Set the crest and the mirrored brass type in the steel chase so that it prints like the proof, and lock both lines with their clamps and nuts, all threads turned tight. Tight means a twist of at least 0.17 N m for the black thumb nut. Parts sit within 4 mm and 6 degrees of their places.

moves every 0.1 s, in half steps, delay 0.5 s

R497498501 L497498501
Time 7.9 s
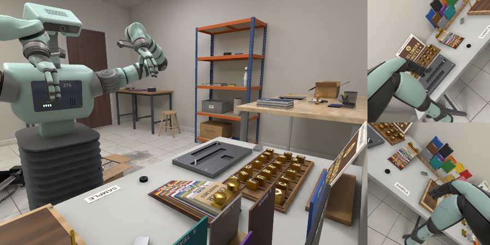C513 R407514399500600500567500426081t513490603i518589604m503590605e326465378 L462500473500600500432500574080t513510603i518411604m503410605e466483558

hold
R498498499 L497498501
Re502496501 Le499492502
Re502490501 L498498499e498484506
R495500503e502486501 Le498480506
R496502501e502486501 Le498480506
Re504484501 L497500501e498478508
Re503482503 Le498474508
Re503480503 Le498472506
Re503480503 Le499474504
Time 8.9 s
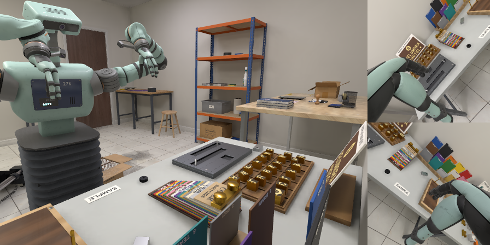C513 R407514399500600500568500426081t513490603i518589604m503590605e326464378 L462500473500600500432500574080t513510603i518411604m503410605e465481559

Re505480504 Le501476504
Re505480504 Le501476503
Re505478504 Le501476503
R497500501e505480504 Le502478501
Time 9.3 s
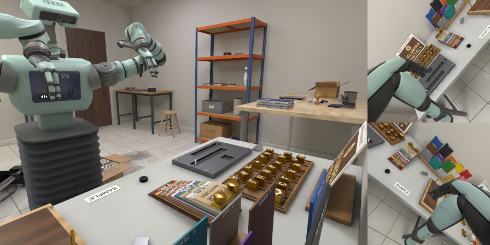C513 R407514399500600500568500426081t513490603i518589604m503590605e327459379 L462500473500600500432500574080t513510603i518411604m503410605e463475561

Re505482504 Le502482501
Re503486503 Le503486499
Re503486503 Le503488499
Re503486503 L497496501e503488499
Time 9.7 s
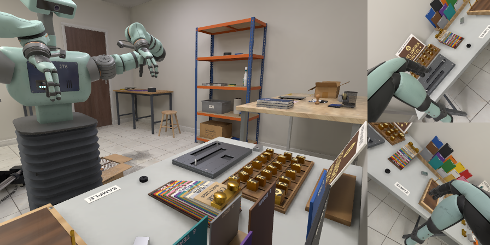C513 R407514399500600500567500426081t513490603i518589604m503590605e327453380 L462500473500600500432500574080t513510603i518411604m503410605e463467563

R497496501e503486503 Le502486501
R496496501e503486503 L496496501e503486499
R496496501e503486503 Le503488499
Re503486503 Le503490499
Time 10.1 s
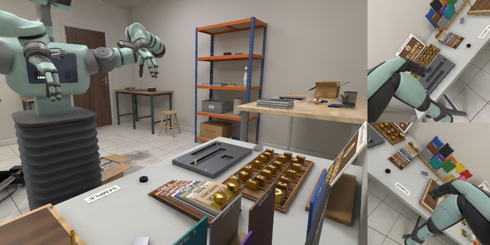C513 R407515399500600500568500426081t513490603i518589604m503590605e328449381 L462500473500600500432500574080t513510603i518411604m503410605e463463563

Re504492501 L497496501e501492498
hold
R497496501e502496501 Le501498498
hold
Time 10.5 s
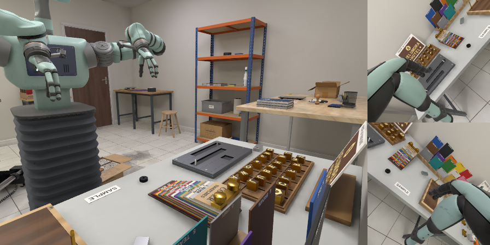C513 R407514399500600500567500426081t513490603i518589604m503590605e329445381 L462500473500600500432500574080t513510603i518411604m503410605e463459564

hold
hold
hold
hold
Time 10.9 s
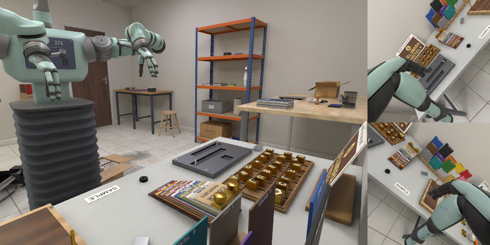C513 R407515399499600500567500426081t513490603i518589604m503590605e330444382 L462500473500600500432500574080t513510603i518411604m503410605e463458564

hold
B504501501
B511503502
B520505503
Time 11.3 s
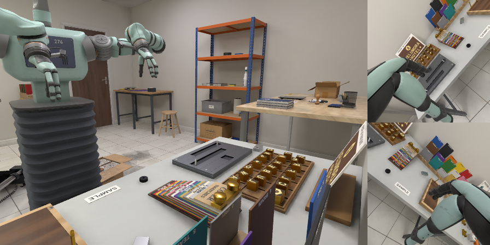C513 R407514399500600500568500426081t513490603i518589604m503590605e330444382 L462500473500600500432500574080t513510603i518411604m503410605e463458564

B528507505
B536509506
B543510507
B549512508
B554513509
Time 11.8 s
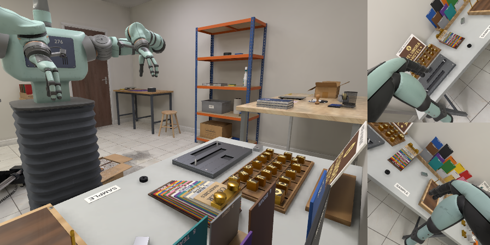C513 R409514398500600500568500427081t513490603i518589604m503590605e335444379 L464499473500600500432500573080t513510603i518411604m503410605e467458562

B557514510
B560515510
B562516510
B563516511
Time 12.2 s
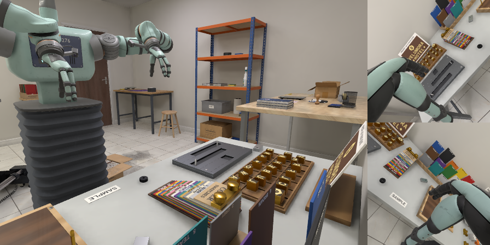C513 R423514391500600500569500428081t513490603i518589604m503590605e347444371 L477500466500600500431500572080t513510603i518411604m503410605e477458556

B563516511
B561515510
B558514510
B553513509
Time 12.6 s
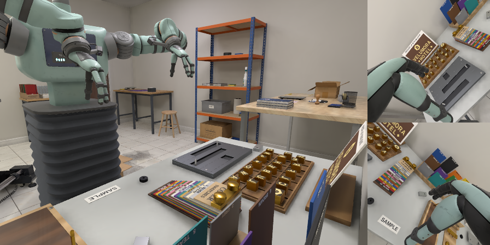C513 R452514377500600500571500430081t513490603i518589604m503590605e380444354 L503500454500600500429500570080t513510603i518411604m503410605e503458543

B548512508
B542511507
B535509506
B528507505
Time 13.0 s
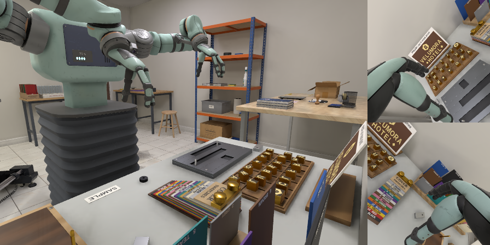C513 R481514365500600500574500432081t513490603i518589604m503590605e408443339 L529500444500600500426500568080t513510603i518411604m503410605e524458533

B520505503
B511502502
hold
L491492501
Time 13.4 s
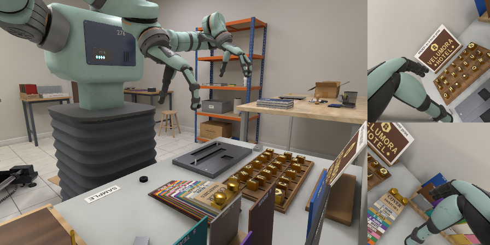C513 R499514358500600500575500434081t513490603i518589604m503590605e424443332 L546500437500600500425500566080t513510603i518411604m503410605e537457528

hold
hold
hold
R503500497
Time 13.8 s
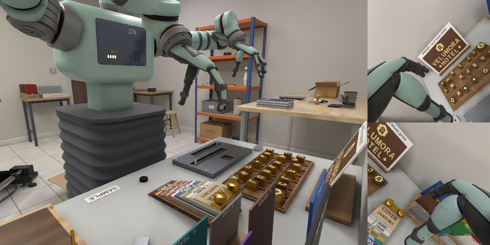C513 R509514354499600500576501435081t513490603i518589604m503590605e434443327 L556500434499600500424499565080t513510603i518411604m503410605e545457524

hold
hold
hold
L496514480t500496501i500504501m500504500
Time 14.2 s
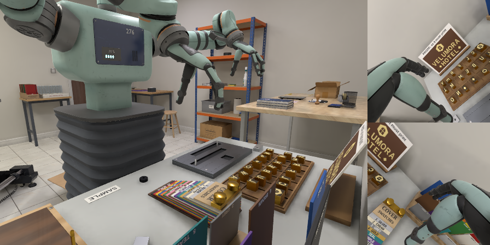C513 R508514355500600500576500435081t513490603i518589604m503590605e434444327 L554499435500600500424500565080t513510603i518411604m503410605e545458524

L497534455t500490501i500510501m500510500
L499550437t500489501i500512501m500512500
L500558427t500487500i500512500m500512500
L497560422t500489500i500511500m500512500
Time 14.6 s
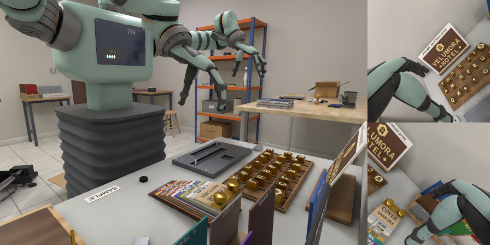C513 R509514354500600500576500435081t513490603i518589604m503590605e434443327 L555500434500600500424500565080t513510603i518411604m503410605e545458524

L493560422t500495500i500502500m500502500
L495560423t501480498i500512499m500508499
L495562423t500497500i500503500m500503500
L497562422t501484498i500510499m500507499
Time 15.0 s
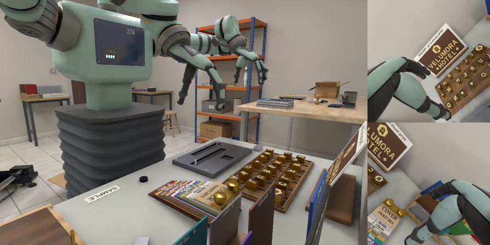C513 R509514354500600500576500435081t513490603i518589604m503590605e434444327 L555509424499600500424499565066t513500605i518422606m503421605e551472510

L498562420t499506500i500497500m500501500
L497564422
L499564422m500498501
L499562422
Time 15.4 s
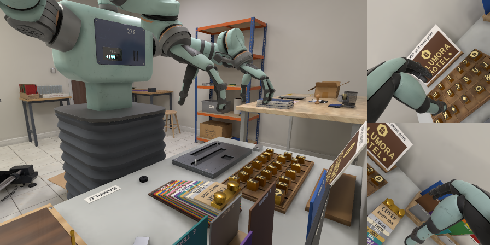C513 R508514354500600500576500435081t513490603i518589604m503590605e434443327 L555523406499600501424499565042t513486604i518433605m504430605e553486492

L499560424
L497558428
L498554432
L498546445
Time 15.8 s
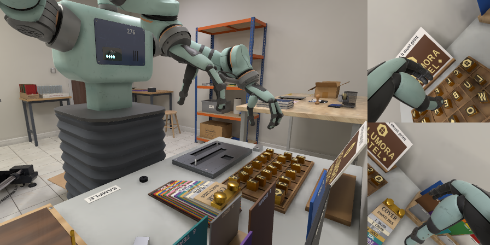C513 R508514354500600500576500435081t513490603i518589604m503590605e434443327 L555538388499600501424499565042t513487604i518432605m504432605e549496475

L500532460
L500514479
L499502496
hold
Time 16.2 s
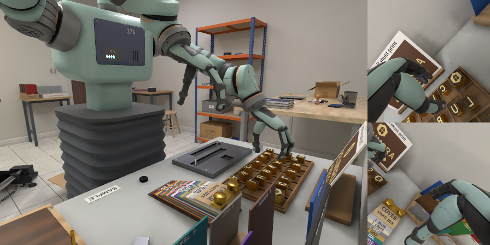C513 R508514354500600500576500435081t513490603i518589604m503590605e434443327 L554552371499600501424499565046t512490604i518431605m504431606e542502459

hold
hold
hold
L499494502
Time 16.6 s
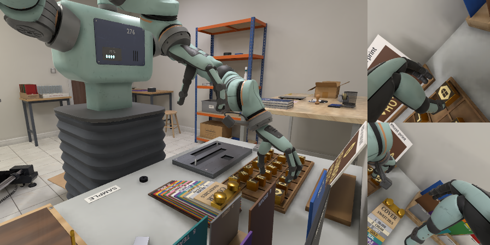C513 R508514354500600500576500435081t513490603i518589604m503590605e434443327 L554558363500600501424499565046t512490604i518431605m504431606e538503453

hold
hold
hold
L499512502
L500526500
